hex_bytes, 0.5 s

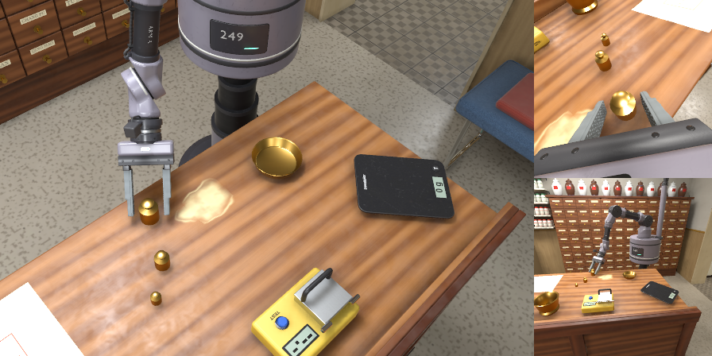R -170 946 641, 7 72 -69, -100 0 -10, 62. Camera 1835, 7 79 61, 100 -8 0

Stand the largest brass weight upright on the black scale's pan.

7F17FE858800800800B9E
